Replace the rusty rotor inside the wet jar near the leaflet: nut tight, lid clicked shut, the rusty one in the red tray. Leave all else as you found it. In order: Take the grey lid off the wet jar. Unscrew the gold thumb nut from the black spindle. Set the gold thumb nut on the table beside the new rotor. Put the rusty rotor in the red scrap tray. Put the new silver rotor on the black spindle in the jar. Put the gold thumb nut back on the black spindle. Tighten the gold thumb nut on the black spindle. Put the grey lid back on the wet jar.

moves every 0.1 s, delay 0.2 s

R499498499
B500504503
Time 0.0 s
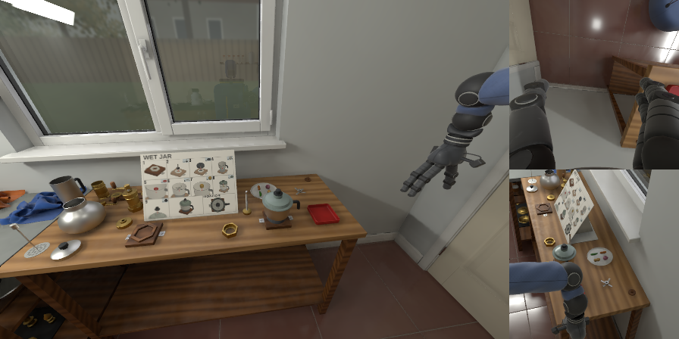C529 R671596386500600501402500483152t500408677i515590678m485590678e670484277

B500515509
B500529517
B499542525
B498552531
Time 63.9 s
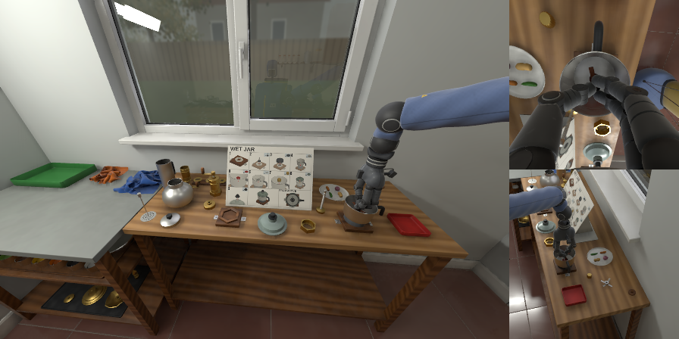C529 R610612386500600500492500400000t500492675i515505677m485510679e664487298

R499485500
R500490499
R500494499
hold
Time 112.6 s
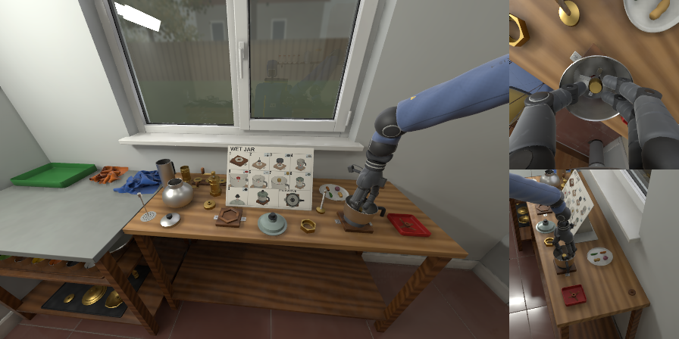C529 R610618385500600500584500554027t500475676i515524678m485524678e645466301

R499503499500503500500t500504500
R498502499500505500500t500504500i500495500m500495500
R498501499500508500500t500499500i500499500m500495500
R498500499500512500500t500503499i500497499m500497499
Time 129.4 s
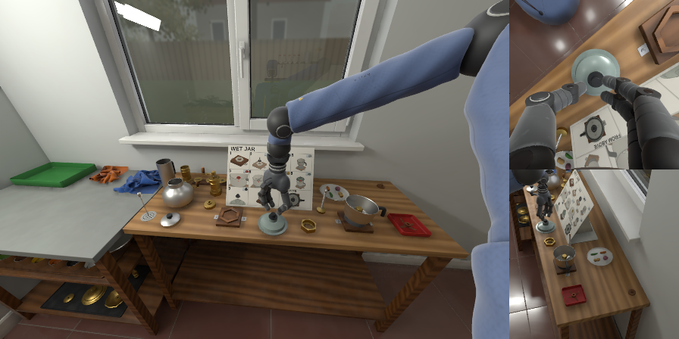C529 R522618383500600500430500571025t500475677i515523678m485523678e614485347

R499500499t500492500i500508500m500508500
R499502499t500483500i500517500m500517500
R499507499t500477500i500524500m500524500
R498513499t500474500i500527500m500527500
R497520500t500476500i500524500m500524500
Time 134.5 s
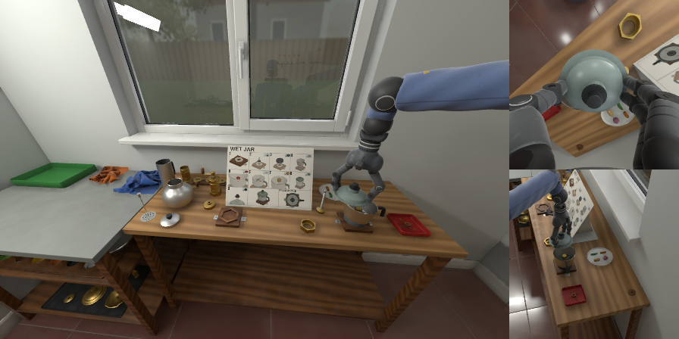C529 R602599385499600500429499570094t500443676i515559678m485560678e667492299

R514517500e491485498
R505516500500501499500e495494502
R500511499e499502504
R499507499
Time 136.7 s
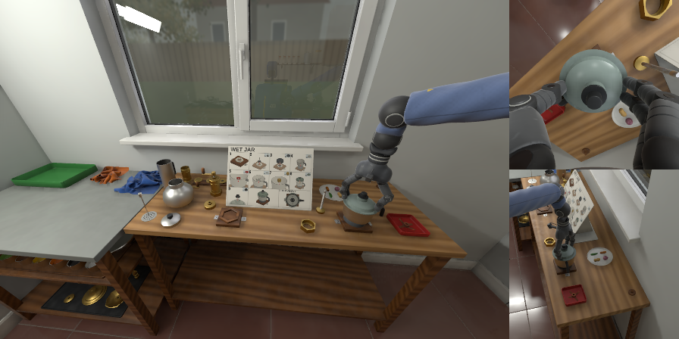C529 R611610387499600502430498571095t500442676i515559678m485560678e666488298

R499501499t500498500i500503500m500503500
R499499498t500497500i500505500m500505500
R499497498t500492500i500509500m500509500
R498492498t500485501i500516500m500516500
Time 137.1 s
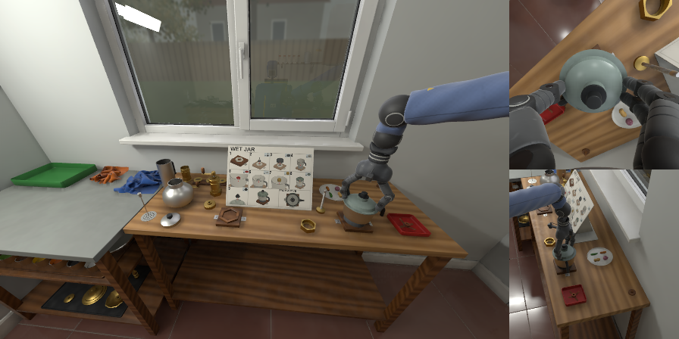C529 R610610386499600501430499571098t500439675i515559678m485560678e665487297

R498485499t500489501m500512500
R499476499t500496501i500503500m500503500
R499471498m500497500
R499466498
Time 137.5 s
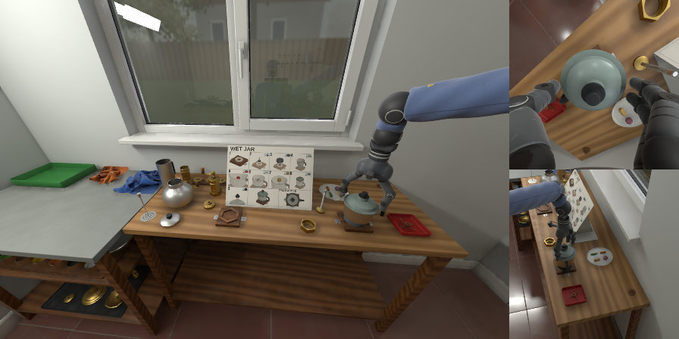C529 R610606386500600500430500571125t500426676i515574678m485574678e664484296

R499464499i500498500e489478490
R499468500e483472490
R498473499e486478493
R499481499e494490496
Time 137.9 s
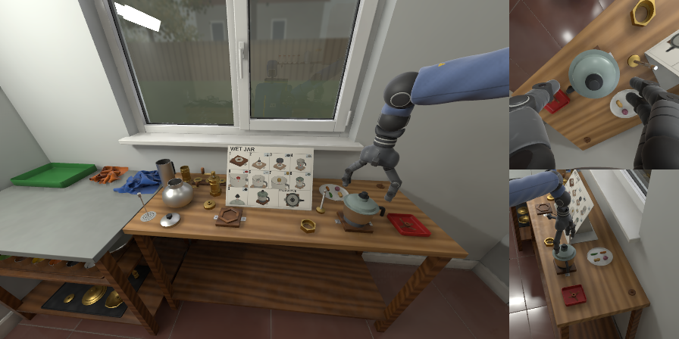C529 R610594385500600500430500571121t500428677i515571678m485571678e661478292

R500489499e498497499
R500495499
hold
R499498499
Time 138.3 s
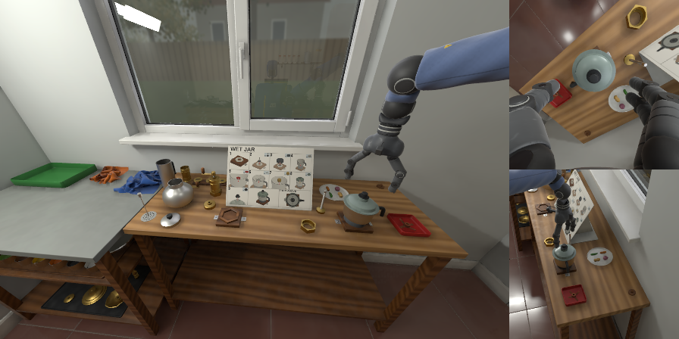C529 R610585386500600500430500571121t500427677i515571678m485571678e657471289

hold
hold
hold
hold
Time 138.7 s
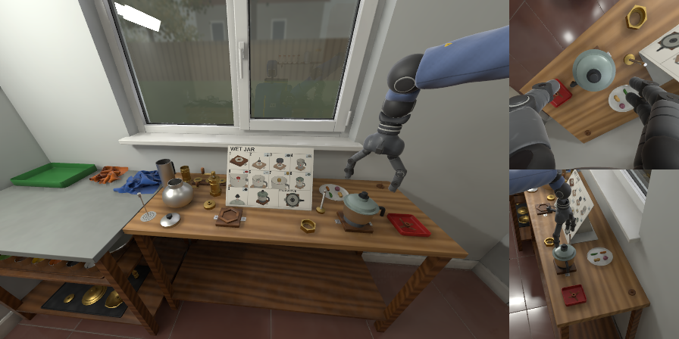C529 R610585386500600500430500571121t500427677i515571678m485571678e657471289

hold
hold
hold
hold
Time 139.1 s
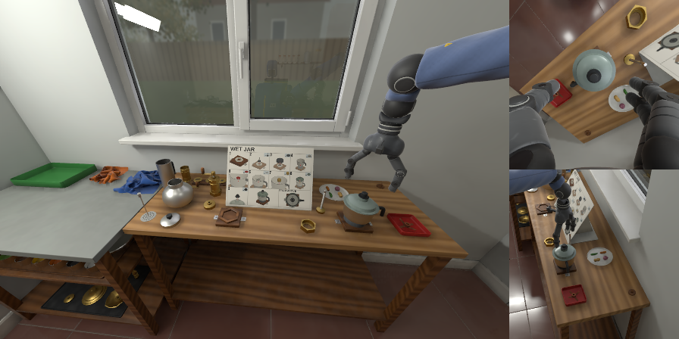C529 R610585386500600500430500571121t500427677i515571678m485571678e657471289

done
